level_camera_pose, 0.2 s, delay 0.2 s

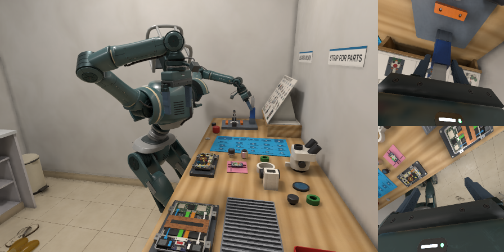R -42 152 734, 0 100 0, -55 0 -84, 110. L 426 347 1536, 44 89 -9, 19 0 98, 51. Base. Camera 484, -1 29 96, 100 5 0
R490538433500600500445500416110 L606587634544589491519500598051 B500500500

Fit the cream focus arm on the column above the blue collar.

R489538433 L596572633544589491519500598051
